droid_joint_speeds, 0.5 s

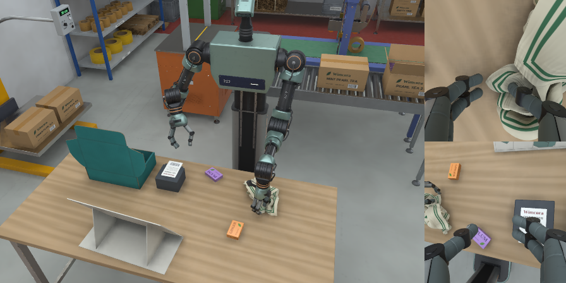R joints -3 26 139 40 -102 112, 417 -218 250, 38 28 -88, 15 -96 -24, 50, tips 0 -34 146, 12 33 147, -12 33 147. L joints 19 -6 76 -6 -94 -24, 521 189 30, 0 0 -100, -90 43 0, 36, tips 0 27 146, 12 -26 147, -12 -26 147. Torso joints 811. Base. Camera 1626 331 1297, -75 -25 -62, -29 96 -4

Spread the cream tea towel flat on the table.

[0.02, -0.04, -0.02, -0.03, -0.03, -0.03, 0.60, 0.000, 0.000, 0.000, 0.000, 0.000, 0.000, 0.000, 0.000, 0.000, 0.03, 0.02, -0.20, 0.02, 0.15, 0.02, 0.70, 0.000, 0.000, 0.000, 0.000, 0.000, 0.000, 0.000, 0.000, 0.000, -0.001, 0.000, 0.000, 0.000]
